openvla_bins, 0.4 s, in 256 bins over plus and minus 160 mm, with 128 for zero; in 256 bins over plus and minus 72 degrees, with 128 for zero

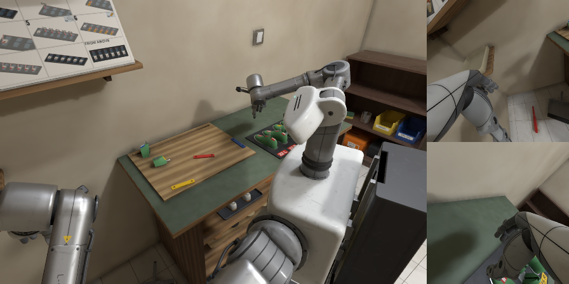R 237 -163 1376, 2 83 56, 48 -50 72, 61, tips 12 12 134, 25 89 135, 7 89 135, -11 43 71. L -381 237 583, 3 83 55, 84 28 -46, 104, tips 9 10 133, 25 -112 135, 7 -113 135, -11 -113 131. Base. Camera 761, -3 -83 -56

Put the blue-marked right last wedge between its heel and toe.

33 150 99 128 115 119 149 128 128 128 128 128 128 128 128 128 128 128 128 128 128 128 128 128 128 255 128 128 128 128 128 128 128 128 128 128 128 128 128 128 128
